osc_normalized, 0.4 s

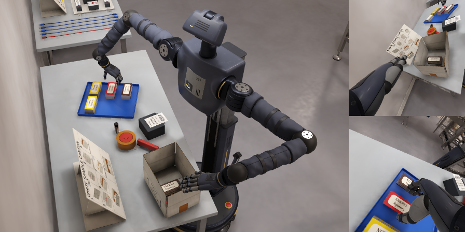R 170 -675 113, 13 -25 -96, -74 62 -26, 65, tips 15 7 125, 21 87 126, 3 87 126, -12 88 121, -27 89 109. L 401 391 341, 0 0 -100, -50 87 0, 30, tips 55 -104 74, 27 -144 97, 4 -153 102, -17 -144 98, -40 -122 85. Base. Camera 1077 950 1648, -46 -53 -71, -76 65 2

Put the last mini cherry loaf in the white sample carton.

[0.032, -0.018, -0.259, 0.003, 0.000, -0.024, -0.41, 0.000, 0.000, 0.000, 0.000, 0.000, 0.000, 0.000, 0.000, 0.000, 0.000, 0.000, 0.000, -0.001, 0.013, 0.000, 0.000, 0.000, 0.000, 0.000, 0.000, 0.000, 0.38, 0.000, 0.000, 0.000, 0.000, 0.000, 0.000, 0.000, 0.000, 0.000, 0.000, 0.000, 0.000, 0.000, 0.000, 0.000, 0.000, 0.000, 0.000]
